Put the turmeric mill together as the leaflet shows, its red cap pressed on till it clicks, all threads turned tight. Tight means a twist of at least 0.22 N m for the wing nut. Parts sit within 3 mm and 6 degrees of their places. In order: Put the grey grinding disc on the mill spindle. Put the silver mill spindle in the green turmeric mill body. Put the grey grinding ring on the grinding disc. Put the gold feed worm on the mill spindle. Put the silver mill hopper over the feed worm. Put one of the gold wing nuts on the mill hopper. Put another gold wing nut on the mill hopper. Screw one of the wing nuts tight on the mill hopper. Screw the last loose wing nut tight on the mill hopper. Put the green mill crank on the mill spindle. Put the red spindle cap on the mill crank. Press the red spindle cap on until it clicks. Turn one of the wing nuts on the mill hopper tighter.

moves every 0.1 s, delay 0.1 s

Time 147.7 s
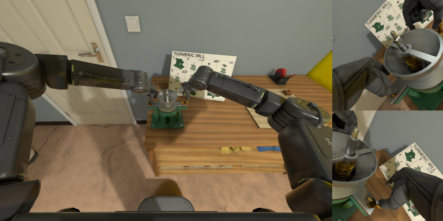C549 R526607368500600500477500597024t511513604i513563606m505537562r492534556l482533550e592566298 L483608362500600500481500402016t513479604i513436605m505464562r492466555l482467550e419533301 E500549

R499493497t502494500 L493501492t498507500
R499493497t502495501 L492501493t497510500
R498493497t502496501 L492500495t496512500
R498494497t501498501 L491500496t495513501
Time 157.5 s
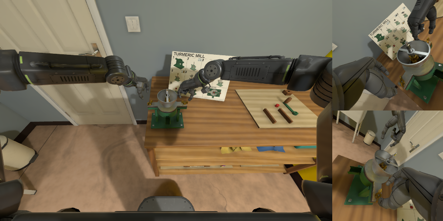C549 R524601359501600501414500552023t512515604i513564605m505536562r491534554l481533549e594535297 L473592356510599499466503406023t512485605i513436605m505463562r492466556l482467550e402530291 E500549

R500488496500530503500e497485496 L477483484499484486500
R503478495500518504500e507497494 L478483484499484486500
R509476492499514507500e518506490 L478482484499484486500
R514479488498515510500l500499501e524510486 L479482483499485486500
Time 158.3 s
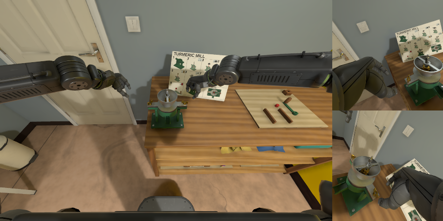C549 R530589354483598501456492589023t512515604i512564605m505536562r491534555l482532550e603528287 L458579345543590508506506400023t512485605i513436605m505463562r492466556l482467550e383535270 E500549

R517485485497518513500 L479483484499484486500
R517485485497518513500 L479484484499485487500
R517485485497518513500 L481485485499487488500
R516485485498518513500 L485488488499489490500
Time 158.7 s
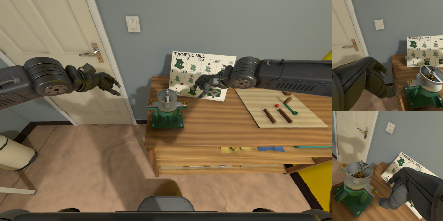C549 R535584349467594503479489597023t512515604i512564605m505536562r491534555l482532550e612530278 L451573340556581517526502403023t512485605i513436605m505463562r492466556l482467550e377540259 E500549

R516485485498518513500 L491492492
R516485485498518513500 L496497496500497497500
R517485485498518513500
R517485485498518513500
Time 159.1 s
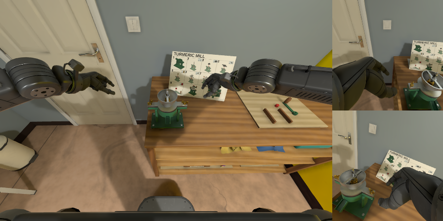C549 R541578344453588510503490599023t512515604i512564605m505536562r491534555l482532550e619534270 L448570338561577521534499406023t512485605i513436605m505463562r492466556l482467550e374543253 E500549

R516485485498517513500
R515486485498517513500
R513488486498515511500
R511489489498513509500
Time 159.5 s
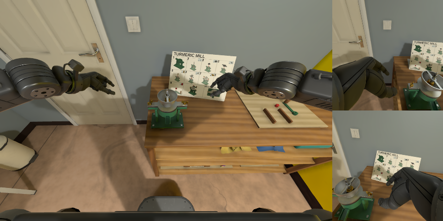C549 R546572340443580519526495596023t512515604i512564605m505536562r491534555l482532550e624539261 L448570338561576521534499406023t512485605i513436605m505463562r492466556l482467550e374543253 E500549

R507493493498508506500
R503497496
hold
hold
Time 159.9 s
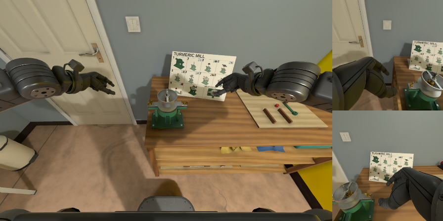C549 R549570338439576523535500594023t512515604i512564605m505536562r491534555l482532550e626541257 L448570338561576521534499406023t512485605i513436605m505463562r492466556l482467550e374543253 E500549

hold
B503496496
B507489489
B512481482
B517474475
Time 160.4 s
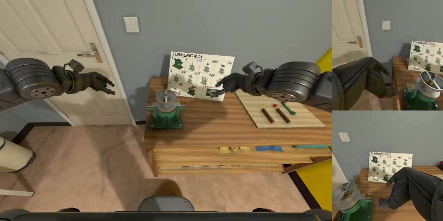C549 R549570338440576523535499594023t512515604i512564605m505536562r491534555l482532550e627541257 L448570338561576521534500406023t512485605i513436605m505463562r492466556l482467550e375543254 E500549

B522467468
B526460462
B529454457
B531450452
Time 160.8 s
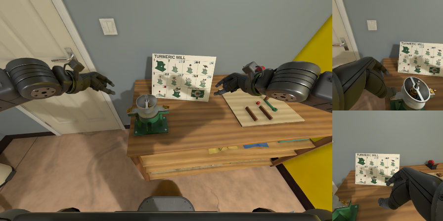C549 R549570338440576523535499594023t512515604i512564605m505536562r491534555l482532550e627541257 L448570338561576521534499406023t512485605i513436605m505463562r492466556l482467550e376543253 E500549

B533446448
B535443446
B536442445
B536442444
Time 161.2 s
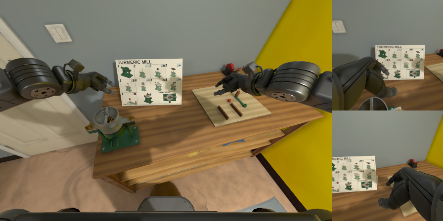C549 R549570338440576523535499594023t512515604i512564605m505536562r491534555l482532550e626541257 L448570338561576521534499406023t512485605i513436605m505463562r492466556l482467550e375543253 E500549

B536442445
B535443446
L500499497500500500500 B533446449
B531451452
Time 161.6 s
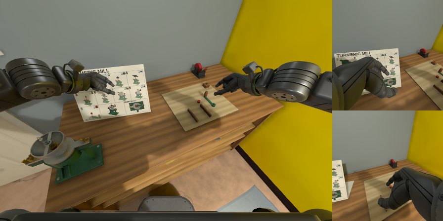C549 R549570338439576523535500594023t512515604i512564605m505536562r491534555l482532550e626541256 L448570338561577521534499406023t512485605i513436605m505463562r492466556l482467550e374543252 E500549

B528456457
B524461463
B521467469
B517474475
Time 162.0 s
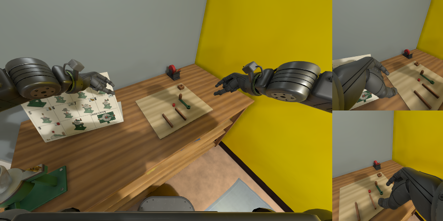C549 R549570338440576523535499594023t512515604i512564605m505536562r491534555l482532550e626541257 L448570338561576521534499406023t512485605i513436605m505463562r492466556l482467550e375543253 E500549

B512482482
B507490490
hold
hold
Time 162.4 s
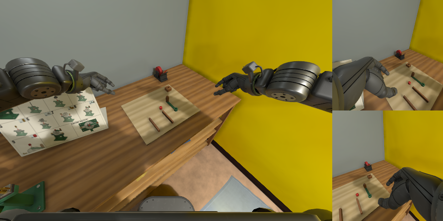C549 R548570338439576523535500594023t512515604i512564605m505536562r491534555l482532550e626541257 L448570338561577521534499406023t512485605i513436605m505463562r492466556l482467550e374543253 E500549

L500500499
hold
hold
hold
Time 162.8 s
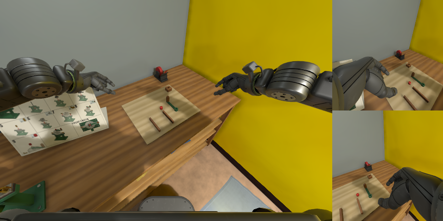C549 R549570339440576523535499594023t512515604i512564605m505536562r491534555l482532550e627541258 L449570339561576521534499406023t512485605i513436605m505463562r492466556l482467550e376543255 E500549

hold
hold
hold
hold
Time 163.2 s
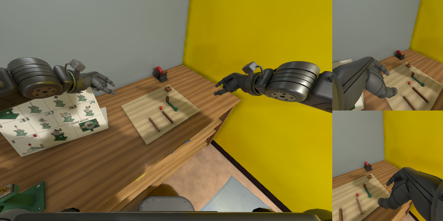C549 R549570339440576523535499594023t512515604i512564605m505536562r491534555l482532550e627541257 L449570339561576521534499406023t512485605i513436605m505463562r492466556l482467550e375543254 E500549

hold
L509509507500497500500t500503500i500497500
L517520515500493500500
L527531525500489500500
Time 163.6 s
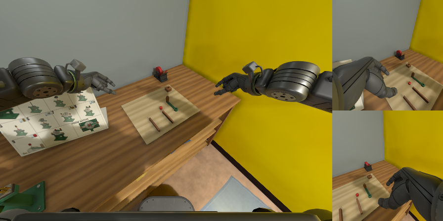C549 R549570339440576523535499594023t512515604i512564605m505536562r491534555l482532550e627541258 L449571340561576522534499406023t512485605i513436605m505463562r492466556l482467550e376542256 E500549

L533537531500487500500
L538541534501486500500
L539542535501485501500
L539542536501485501500e549509562
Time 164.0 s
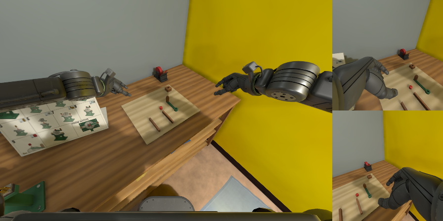C549 R549570339440576523535499594023t512515604i512564605m505536562r491534555l482532550e627541257 L459583350557577530547499412027t512488605i513433605m505463563r492466556l482467550e384540273 E500549

L539541536501485500500e553513557
L539541536501485500500
L539542535501485500500
L539542536501485500500
